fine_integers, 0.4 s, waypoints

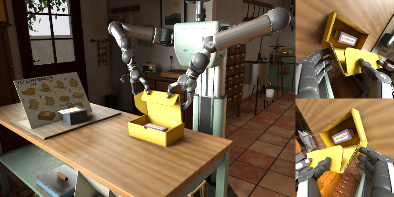R 491 -103 199, 5 51 -86, -32 -81 -50, 68, tips 0 -44 145, 23 44 146, 0 42 147, -23 42 147. L 495 105 198, 5 -52 -85, 29 -81 51, 67, tips 0 43 144, 23 -45 146, 0 -42 147, -23 -42 146. Base. Camera 1476 726 510, -75 -61 -25, -63 78 -3
49086,-10296,19863,-25676,4429,513,6796,0,-4404,14456,2303,4436,14616,0,4161,14656,-2303,4159,14658,49544,10458,19847,25648,4064,-394,6669,0,4278,14438,2303,-4488,14644,0,-4161,14667,-2303,-4158,14649,0,0,0

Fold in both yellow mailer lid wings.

50559,-8530,20416,-24615,1754,-559,6650,0,-4217,14485,2303,4019,14727,0,4194,14657,-2303,4192,14659,51263,8963,20617,24542,1561,650,6676,0,4293,14425,2303,-3929,14642,0,-4172,14669,-2303,-4169,14651,11,0,4
